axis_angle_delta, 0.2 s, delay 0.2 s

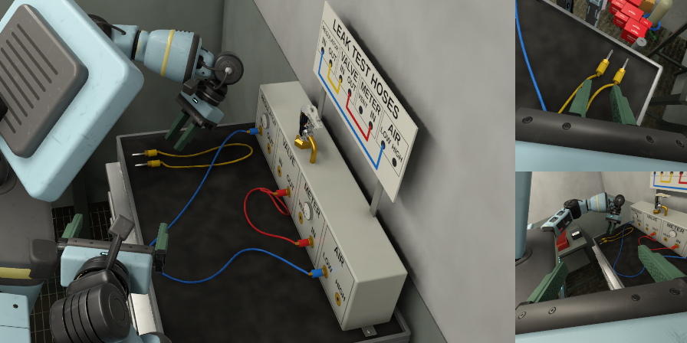R 269 -153 344, 28 91 -29, 95 -31 -5, 110. L 458 362 52, -62 -21 -76, -32 95 -1, 31. Camera 203 -826 1072, 27 69 -67, 95 -29 9

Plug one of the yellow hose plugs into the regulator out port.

right position: 0.0 0.0 0.0
left position: -1.7 -0.8 -0.7; rotation: 0.00 0.00 -1.00 7.0
